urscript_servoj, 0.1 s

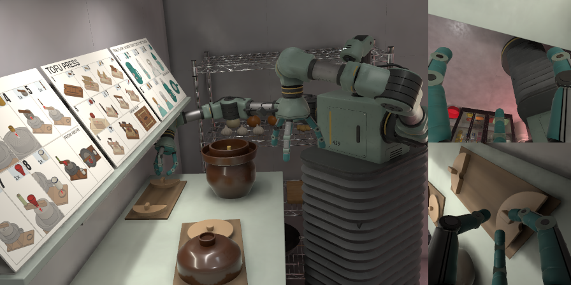R joints 87 72 -96 46 -65 84 -104, 535 -598 890, 50 47 -72, -53 -49 -69, 33, tips 0 -25 147, 21 12 147, -21 13 146. L joints 123 24 -91 93 -103 124 -62, 445 84 1121, 0 0 -100, 0 -100 0, 142, tips 0 82 147, 71 -41 147, -71 -41 147. Torso joints 283. Base. Camera 1284 931 1524, -53 -79 -30, -81 57 -8
servoj([1.5180, 1.2619, -1.6812, 0.8001, -1.1366, 1.4619, -1.8183]) # right
rq_move(196) # right
set_thumb([0.000, -0.025, 0.147]) # right
set_index([0.021, 0.012, 0.147]) # right
set_middle([-0.021, 0.013, 0.146]) # right
servoj([2.1457, 0.4130, -1.5895, 1.6243, -1.7904, 2.1728, -1.0748]) # left
rq_move(0) # left
set_thumb([0.000, 0.082, 0.147]) # left
set_index([0.071, -0.041, 0.147]) # left
set_middle([-0.071, -0.041, 0.147]) # left
set_torso([0.283])
set_base([0.000, 0.000, 0.0000])

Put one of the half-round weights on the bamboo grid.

servoj([1.4907, 1.2439, -1.6792, 0.7847, -1.1247, 1.4483, -1.8331]) # right
set_base([0.000, 0.000, 0.0005])
